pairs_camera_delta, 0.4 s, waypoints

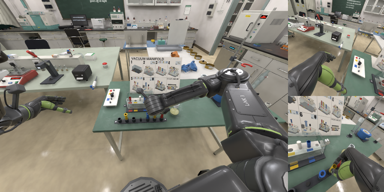R 71 95 576, -17 59 79, 73 -46 51, 4, tips 15 32 124, 16 58 126, 6 44 68, -10 40 60, -21 40 54. L -385 44 472, 50 19 84, 70 48 -53, 96, tips 15 12 123, 21 -106 124, 4 -106 125, -13 -107 122, -28 -104 102. Base. Head -19 42. Camera 548, 0 -74 -67

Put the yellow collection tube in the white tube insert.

R: position x=-22 y=-64 z=-26 grip=-4 thumb thumb_x=+1 thumb_y=+6 thumb_z=-2 index index_x=+1 index_y=-6 index_z=-2 middle middle_x=+0 middle_y=+0 middle_z=-1 ring ring_x=+0 ring_y=+0 ring_z=+0 little little_x=+0 little_y=+1 little_z=-1 | L: position x=-1 y=+1 z=-1 rotation rx=-0.2 ry=-0.2 rz=-0.2 thumb thumb_x=+0 thumb_y=+0 thumb_z=+0 index index_x=+0 index_y=+0 index_z=+0 middle middle_x=+0 middle_y=+0 middle_z=+0 | base forward=+0 left=+0 turn_left=+0.0
